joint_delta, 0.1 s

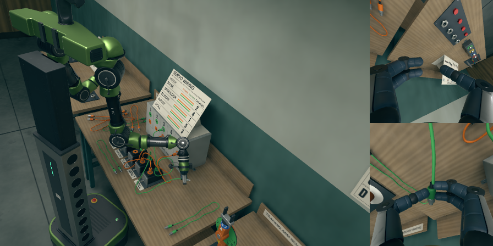R joints 55 0 96 -40 -86 -93, 263 -602 145, 7 -10 -99, 77 64 -1, 6, tips 0 -12 127, 12 11 130, -12 12 130. L joints 6 13 104 -62 -97 -87, 572 420 344, 33 42 -85, -37 88 29, 30, tips 0 24 129, 12 -23 131, -12 -23 131. Torso joints 824. Base. Camera -697 -1148 1359, 69 43 -59, 59 -80 11

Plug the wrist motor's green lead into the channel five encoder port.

R406478601491429438494t500516489i500485491m500485491 L500499501501500500501t500500500i500500500m500500500 B500500500
